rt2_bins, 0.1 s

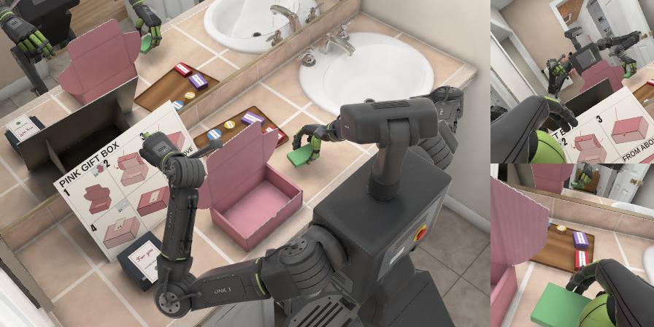R 410 -179 82, 12 38 -92, 97 -24 3, 50, tips 15 11 124, 24 76 125, 6 76 125, -10 40 61, -21 40 55. L 521 238 342, 46 -15 -87, -88 1 -47, 50, tips 15 -15 124, 23 -79 125, 6 -79 125, -10 -40 66, -21 -39 60. Base. Camera -300 632 1356, 49 -40 -77, -68 -73 -6

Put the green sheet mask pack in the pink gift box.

0 123 139 136 128 128 142 161 128 128 128 128 128 128 128 128 128 128 128 128 128 128 128 128 128 128 128 128 128 122 128 128 128 128 128 128 128 128 128 128 128 128 128 128 128 128 128 128
